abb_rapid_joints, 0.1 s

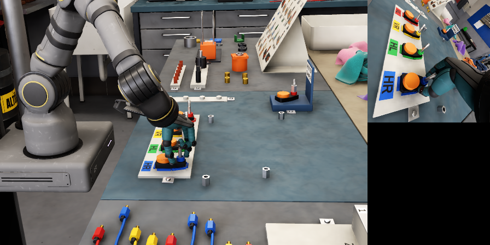R joints 4 24 -45 107 57 74 -124, 405 -172 31, 0 0 -100, 64 77 0, 19, tips 13 17 104, 13 59 105, 6 37 63. Torso joints 471. Base. Camera 504 -1091 469, -9 93 -37, 100 8 -4
MoveAbsJ [4.1,24.3,-44.8,106.8,57.0,73.8,-123.6], vmax, fine, tool0;
g_MoveTo 18.5;
Set_thumb [12.9,16.6,104.0];
Set_index [13.0,58.6,105.1];
Set_middle [5.5,36.7,63.4];
Set_torso [471.0];
Set_base [0.0,0.0,0.0];

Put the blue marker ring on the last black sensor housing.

MoveAbsJ [4.0,24.1,-44.8,106.9,57.0,73.7,-123.5], vmax, fine, tool0;
g_MoveTo 17.3;
Set_thumb [12.9,18.6,104.0];
Set_middle [5.5,36.7,64.4];
Set_base [0.0,0.1,0.0];
